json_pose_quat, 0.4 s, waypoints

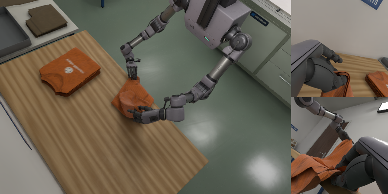R 349 -198 14, 44 75 -50, 25 43 87, 0, tips 15 36 126, 21 50 125, 5 52 127, -11 49 122, -28 48 109. L 634 107 303, 0 -87 -50, -100 0 0, 13, tips 17 -44 123, 25 -94 128, 5 -51 128, -13 -69 122, -37 -90 109. Base. Camera 1123 479 1362, -45 -31 -84, -74 65 16
{"right": {"position": [0.349, -0.198, 0.014], "rotation": [0.129, 0.227, 0.835, 0.485], "gripper": 0.000, "thumb": [0.015, 0.036, 0.126], "index": [0.021, 0.050, 0.125], "middle": [0.005, 0.052, 0.127], "ring": [-0.011, 0.049, 0.122], "little": [-0.028, 0.048, 0.109]}, "left": {"position": [0.634, 0.107, 0.303], "rotation": [0.352, 0.612, -0.613, 0.354], "gripper": 0.013, "thumb": [0.017, -0.044, 0.123], "index": [0.025, -0.094, 0.128], "middle": [0.005, -0.051, 0.128], "ring": [-0.013, -0.069, 0.122], "little": [-0.037, -0.090, 0.109]}, "base": [0.000, 0.000, 0.000]}

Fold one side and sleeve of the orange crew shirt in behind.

{"right": {"position": [0.340, -0.198, 0.014], "rotation": [0.128, 0.228, 0.835, 0.484], "thumb": [0.019, 0.071, 0.110], "index": [0.020, 0.031, 0.117], "middle": [0.005, 0.040, 0.120], "ring": [-0.010, 0.048, 0.122]}, "left": {"rotation": [0.348, 0.610, -0.615, 0.358], "gripper": 0.000, "thumb": [0.016, -0.052, 0.120], "index": [0.025, -0.096, 0.127], "middle": [0.005, -0.043, 0.123]}, "base": [0.008, 0.000, 0.000]}
